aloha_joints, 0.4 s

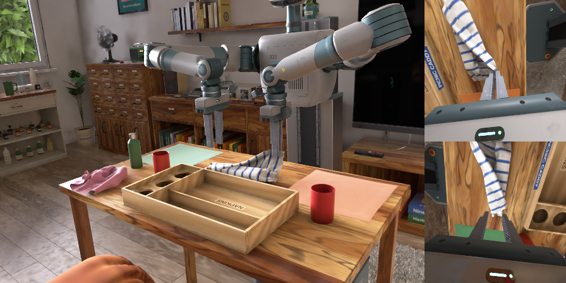R joints 99 25 -101 111 -86 82 -5, 534 -96 102, 0 0 -100, 100 1 0, 40. L joints 105 34 -114 130 89 -69 5, 451 106 75, 0 1 -100, -100 -1 0, 6. Torso joints 604. Base. Camera 1450 696 460, -72 -63 -28, -64 76 -6
[1.824, 0.601, -1.990, 2.275, 1.546, -1.204, 0.080, 0.04, 1.724, 0.431, -1.763, 1.941, -1.496, 1.432, -0.091, 0.31, 0.604, 0.000, 0.000, 0.000]

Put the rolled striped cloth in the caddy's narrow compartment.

[1.824, 0.574, -2.005, 2.339, 1.511, -1.185, 0.174, 0.04, 1.726, 0.431, -1.763, 1.941, -1.493, 1.433, -0.092, 0.31, 0.603, 0.000, 0.000, 0.000]
